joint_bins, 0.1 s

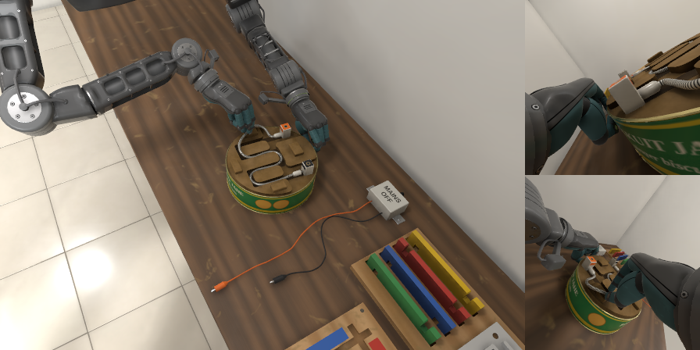R joints 47 24 -83 115 -2 -76 73, 466 62 110, 31 10 -95, 90 29 32, 0, tips 16 40 124, 17 58 125, 6 44 70, -10 41 62. L joints -1 18 -15 102 0 -26 19, 593 196 45, 55 -10 -83, -82 14 -56, 0, tips 17 -40 106, 19 -51 107, 7 -44 68, -10 -41 60. Torso joints 396. Base. Camera 1042 -338 826, -48 38 -79, 60 80 3

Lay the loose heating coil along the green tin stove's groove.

133 129 132 123 151 133 115 16 129 127 127 128 128 128 128 129 129 128 128 128 128 128 128 128 128 128 128 1 128 128 128 128 128 128 128 128 128 128 128 128 128 128 128 128
